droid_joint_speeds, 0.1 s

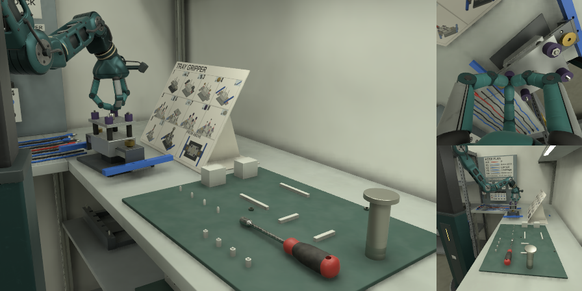R joints 31 25 84 -11 -71 -165, 503 -275 147, 0 -1 -100, -70 72 -1, 7, tips 0 -11 137, 10 6 137, -10 6 136. Torso joints 842. Base. Camera -734 -200 361, 92 -29 -26, -30 -95 0

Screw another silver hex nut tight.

[0.00, 0.01, -0.01, 0.00, 0.01, 0.00, 0.98, 0.000, 0.023, -0.013, -0.013, -0.008, -0.018, 0.000, -0.003, -0.013, 0.000, 0.000, 0.000, 0.00]
